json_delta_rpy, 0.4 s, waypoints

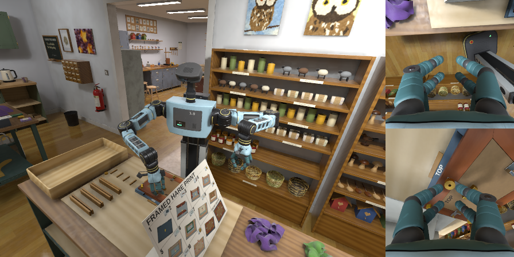R 498 -20 74, -6 19 -98, -95 -30 0, 21, tips 19 -19 131, 19 18 131, -19 19 131, -19 -19 131. L 321 372 211, 0 0 -100, -32 -95 0, 21, tips 18 19 131, 19 -19 131, -19 -19 131, -19 19 131. Base. Camera 1159 336 787, -87 -25 -42, -29 96 4

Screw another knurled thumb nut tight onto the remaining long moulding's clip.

{"right": {"position": {"x": -12.5, "y": -14.2, "z": 0.0}, "rotation": {"roll": 0.1, "pitch": 0.1, "yaw": 63.7}, "thumb": {"thumb_x": 0.0, "thumb_y": -0.1, "thumb_z": 0.0}, "index": {"index_x": 0.0, "index_y": -0.8, "index_z": -0.2}, "ring": {"ring_x": 0.0, "ring_y": 0.8, "ring_z": -0.1}}, "left": {"position": {"x": -0.1, "y": -1.1, "z": 0.4}, "rotation": {"roll": 0.0, "pitch": 0.2, "yaw": 0.0}, "thumb": {"thumb_x": 0.0, "thumb_y": -0.1, "thumb_z": 0.0}, "index": {"index_x": 0.0, "index_y": -0.1, "index_z": 0.0}, "middle": {"middle_x": 0.0, "middle_y": -0.4, "middle_z": 0.1}, "ring": {"ring_x": 0.0, "ring_y": 0.1, "ring_z": 0.0}}, "base": {"forward": -0.6, "left": 0.2, "turn_left": 0.0}}
